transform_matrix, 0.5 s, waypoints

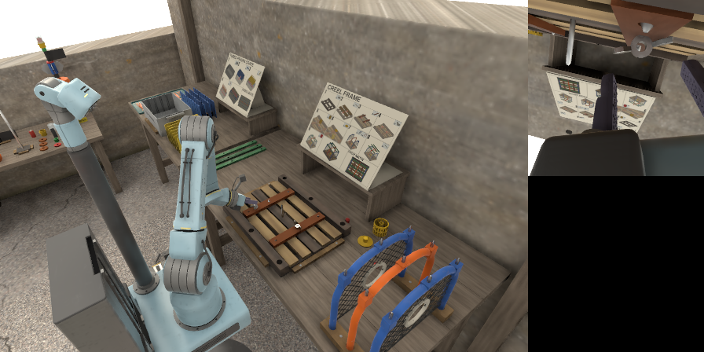R 427 261 90, 83 -21 -51, 0 92 -38, 58. Base. Camera -10 -622 950, 39 70 -60, 84 -54 -8
matrix: -0.556 -0.003 0.831 0.427 -0.321 0.923 -0.211 0.261 -0.766 -0.384 -0.515 0.090; gripper: 0.058
base: 0.000 0.000 0.000

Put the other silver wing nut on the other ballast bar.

matrix: -0.556 -0.004 0.831 0.427 -0.321 0.923 -0.211 0.252 -0.767 -0.384 -0.515 0.066
